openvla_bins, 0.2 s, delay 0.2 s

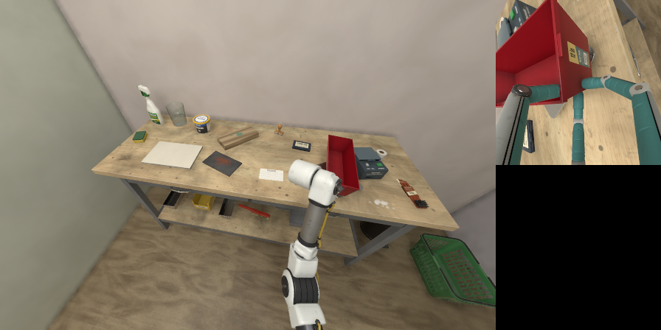R 350 92 726, 62 22 76, -66 67 35, 2, tips 0 -1 198, 10 5 198, -9 5 198. Base. Head 5 45. Camera 1577, 0 -70 -71

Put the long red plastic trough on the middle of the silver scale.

128 132 132 128 128 128 26 128 128 128 128 128 128 128 128 128 128 128 128 128 128
